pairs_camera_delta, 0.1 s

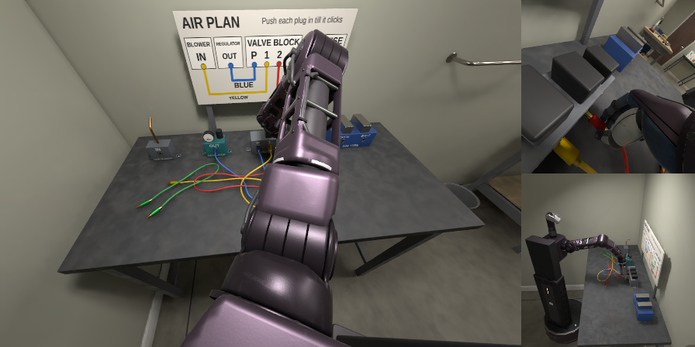R 96 -100 738, -12 62 78, 97 -7 21, 9, tips 14 26 104, 20 50 105, 6 45 105, -9 35 47, -18 35 43. Base. Head -71 48. Camera 532, 0 -67 -74

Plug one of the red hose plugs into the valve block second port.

position x=-1 y=-4 z=+3 grip=-9 thumb thumb_x=+1 thumb_y=+21 thumb_z=-7 index index_x=-2 index_y=-11 index_z=-4 middle middle_x=-2 middle_y=-10 middle_z=-5 ring ring_x=+0 ring_y=+1 ring_z=-1 little little_x=+0 little_y=+0 little_z=+0
